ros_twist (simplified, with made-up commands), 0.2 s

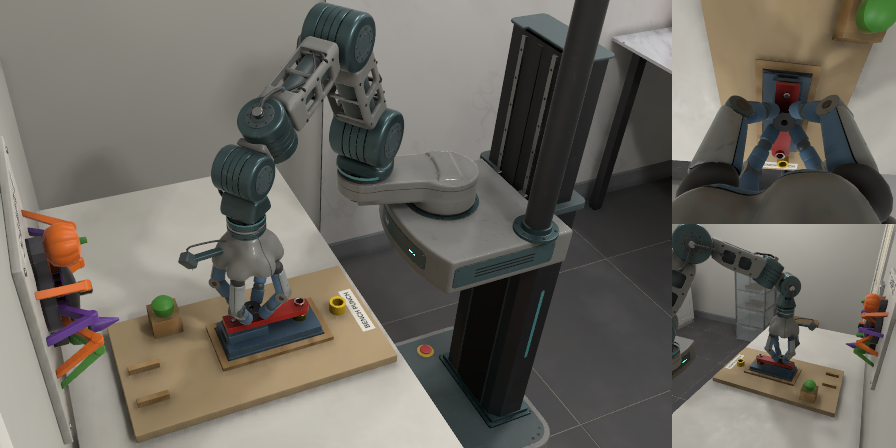R 534 191 96, 0 0 -100, -63 -77 0, 26, tips 0 -22 157, 23 0 157, 0 23 157, -22 0 157. Base. Camera 783 1047 939, -34 -72 -60, -92 40 3

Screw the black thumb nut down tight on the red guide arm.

twist: {linear: {x: 0.000, y: 0.000, z: 0.000}, angular: {x: 0.00, y: 0.00, z: 0.08}}
gripper: {position: 0.011}
thumb: {thumb_x: 0.000, thumb_y: -0.033, thumb_z: 0.017}
index: {index_x: 0.040, index_y: 0.000, index_z: 0.024}
middle: {middle_x: 0.000, middle_y: 0.042, middle_z: 0.022}
ring: {ring_x: -0.047, ring_y: 0.000, ring_z: 0.022}
cmd_vel: {linear: {x: 0.000, y: 0.000}, angular: {z: 0.00}}
